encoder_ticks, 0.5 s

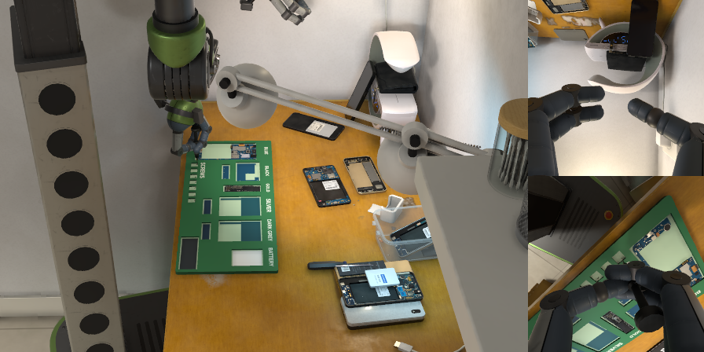R joints -73 -3 78 17 -101 34, 149 73 47, 12 8 -99, 76 63 14, 0, tips 0 4 125, 12 -2 128, -12 3 128. L joints -18 -31 128 -46 -57 -60, 438 165 303, 71 -29 -64, 35 94 -4, 24, tips 0 21 130, 12 -20 130, -12 -20 130. Torso joints 792. Base. Camera -116 -1398 1054, 23 78 -58, 96 -28 0
1214,2009,2931,2240,895,2429,0,0,4,125,12,-2,128,-12,3,128,1841,1693,3507,1527,1403,1360,24,0,21,130,12,-20,130,-12,-20,130,792,0,0,2048

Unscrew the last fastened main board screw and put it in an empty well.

1226,2005,2947,2235,881,2422,0,0,18,112,12,-16,118,-12,-9,120,1841,1693,3507,1527,1403,1360,24,0,21,130,12,-20,131,-12,-20,130,792,0,0,2048
